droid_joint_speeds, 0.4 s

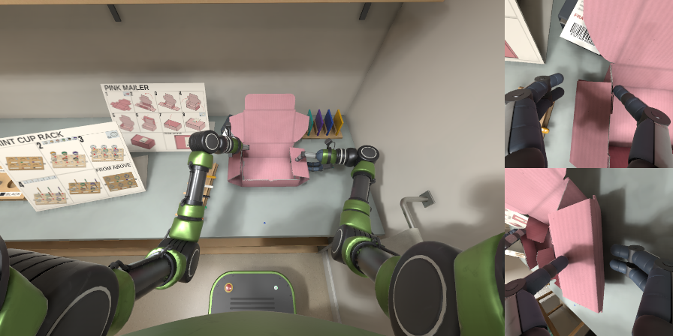R joints 23 17 74 84 -103 79, 586 -212 62, 24 66 -71, 1 -74 -68, 58, tips 0 -38 136, 12 37 137, -12 37 137. L joints -9 11 101 35 -77 91, 636 80 98, 53 1 -85, 1 -100 0, 73, tips 0 45 146, 12 -44 147, -12 -45 147. Torso joints 629. Base. Head 0 58. Camera 102 0 800, 53 0 -85, 0 -100 0

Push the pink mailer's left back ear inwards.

[0.00, 0.00, 0.00, 0.00, 0.00, 0.00, 0.66, 0.000, -0.002, 0.002, 0.000, 0.000, 0.000, 0.000, 0.000, 0.000, 0.01, 0.02, -0.02, 0.01, 0.00, -0.01, 0.42, 0.000, 0.000, 0.000, 0.000, 0.000, 0.000, 0.000, 0.000, 0.000, 0.000, 0.000, 0.000, 0.000, 0.00, 0.00]
